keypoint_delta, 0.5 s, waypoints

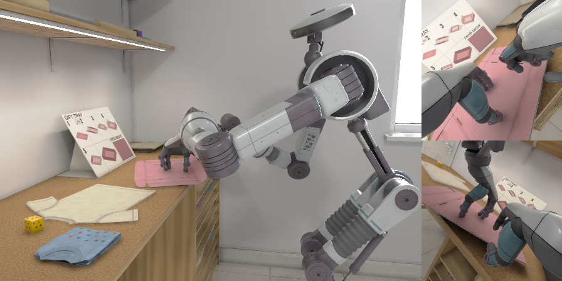R -84 388 1709, -36 93 -9, -90 -37 -22, 23, tips 24 28 133, 25 89 135, 8 55 93. L -153 402 1607, 0 100 0, 88 0 -48, 73, tips 23 -11 153, 30 -104 155, 5 -103 154. Base. Camera 428, 0 17 98, 100 0 0

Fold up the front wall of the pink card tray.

R503503500497498499505501501t501500500i500500500m500500500 L483503501495500501503500497t498498500i499500500m500500500 B500500500
